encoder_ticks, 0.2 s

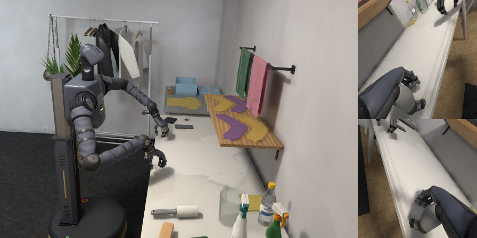R joints 26 50 -43 115 48 -61 8, 475 -195 147, 0 0 -100, 76 64 0, 40, tips 15 19 124, 21 74 125, 4 74 125, -12 75 122, -27 77 110. L joints 50 72 -76 110 71 -33 -1, 472 260 147, 0 0 -100, -77 64 0, 40, tips 15 -19 124, 21 -74 125, 4 -74 125, -12 -75 122, -28 -77 109. Torso joints 690. Base. Camera 554 -1776 1042, 2 94 -35, 100 0 6
2346,2612,1560,3362,2596,1353,2135,40,15,19,124,21,74,125,4,74,125,-12,75,122,-27,77,110,2614,2865,1178,3294,2860,1673,2038,40,15,-19,124,21,-74,125,4,-74,125,-12,-75,122,-28,-77,109,690,0,0,2048

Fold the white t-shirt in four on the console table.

2328,2599,1551,3333,2578,1383,2120,40,15,20,125,21,75,125,4,74,125,-12,75,122,-27,77,110,2594,2842,1169,3265,2841,1698,2037,40,15,-20,124,21,-74,125,4,-74,125,-12,-75,122,-28,-77,109,690,0,0,2048
